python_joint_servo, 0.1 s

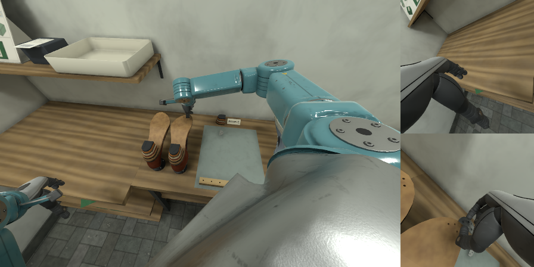R joints 83 55 -92 103 43 -89 101, 524 -357 187, -1 -4 -100, 66 -75 2, 9, tips 17 28 106, 18 62 108, 6 44 68. L joints 25 9 -15 120 4 -101 17, 482 184 187, 0 0 -100, -100 0 0, 96, tips 15 12 123, 21 -106 124, 4 -106 125. Torso joints 356. Base. Head -42 49. Camera 110 -52 627, 48 -44 -76, -67 -74 0
right.servo_j([1.455, 0.954, -1.608, 1.798, 0.750, -1.548, 1.760])
right.gripper.move(0.009)
right.move_thumb(0.017, 0.028, 0.106)
right.move_index(0.018, 0.062, 0.108)
right.move_middle(0.006, 0.044, 0.068)
left.servo_j([0.435, 0.156, -0.256, 2.093, 0.069, -1.762, 0.304])
left.gripper.move(0.096)
left.move_thumb(0.015, 0.012, 0.123)
left.move_index(0.021, -0.106, 0.124)
left.move_middle(0.004, -0.106, 0.125)
torso.move(0.356)
base.move(0.000, 0.000, 0.000)
head.move(-0.739, 0.859)

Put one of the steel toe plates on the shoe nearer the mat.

right.servo_j([1.453, 0.950, -1.608, 1.795, 0.748, -1.547, 1.759])
right.gripper.move(0.007)
right.move_thumb(0.017, 0.029, 0.105)
right.move_index(0.018, 0.059, 0.107)
left.servo_j([0.435, 0.156, -0.255, 2.092, 0.070, -1.761, 0.304])
base.move(0.000, 0.000, 0.001)
head.move(-0.737, 0.859)
